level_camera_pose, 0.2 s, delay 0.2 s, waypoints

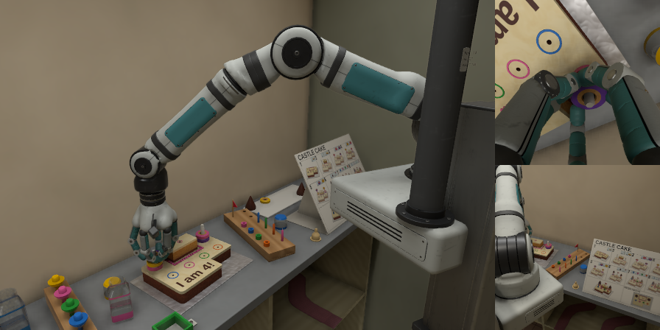R -230 498 786, 0 100 0, -76 0 66, 38, tips 0 -5 146, 11 -3 145, 22 32 146, -21 29 146, -11 -3 146. Camera 1441, 0 31 95, 100 1 0
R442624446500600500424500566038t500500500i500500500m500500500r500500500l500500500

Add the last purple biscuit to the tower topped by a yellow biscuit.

R442626446500600500424500566023t499507496i493504495m491490496r510490495l512503493
